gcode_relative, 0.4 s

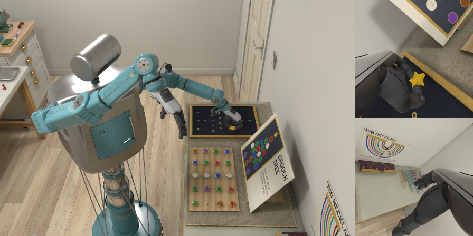R 505 56 621, 0 0 -100, 100 0 0, 96, tips 15 -12 123, 21 106 124, 4 106 125. L 236 670 54, 0 -1 -100, -82 -57 0, 9, tips 17 -30 107, 18 -63 108, 6 -45 63. Base. Camera 1201 -436 1386, -61 45 -65, 61 79 -3

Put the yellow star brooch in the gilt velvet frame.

T2 G91 G1 X-13.5 Y80.8 Z-0.2 A-0.2 B0.0 C16.3 S0.0
